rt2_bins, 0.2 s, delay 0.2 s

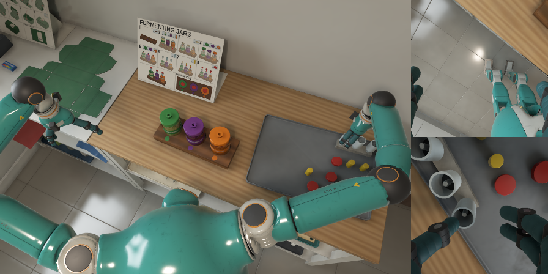R 308 -687 125, 0 1 -100, -59 80 1, 46, tips 0 -32 146, 12 31 147, -12 31 146. L 397 272 341, 0 0 -100, 0 -100 0, 126, tips 0 75 145, 12 -74 147, -12 -74 147. Base. Camera -78 -124 1088, 46 -2 -89, -16 -98 -7

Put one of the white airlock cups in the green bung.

0 128 128 128 128 128 128 162 128 128 128 128 128 128 128 128 128 128 128 128 128 128 128 0 128 128 128 128 128 128 128 128 128 128 123 130
